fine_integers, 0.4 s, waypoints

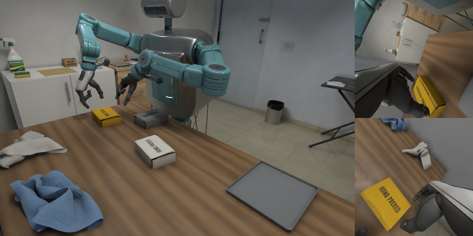R 522 -64 84, -39 0 -92, 92 -2 -39, 39, tips 15 10 125, 15 85 126, 6 44 73. L 447 36 99, 49 -11 -86, 20 98 -1, 50, tips 15 -2 125, 15 -90 125, 6 -44 74. Base. Camera 948 803 408, -69 -60 -40, -67 74 3
52193,-6379,8381,-20237,-19787,4057,3942,1506,998,12471,1498,8528,12570,612,4354,7339,44734,3586,9904,2586,26053,-869,5023,1503,-156,12486,1516,-8975,12529,642,-4384,7375,0,0,0

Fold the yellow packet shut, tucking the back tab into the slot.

52255,-6651,8633,-20226,-19771,4108,4066,1505,981,12370,1543,8647,12570,612,4356,7259,44822,3796,10324,2578,26071,-856,5007,1482,-180,12482,1517,-8843,12527,641,-4386,7295,2,-4,-1
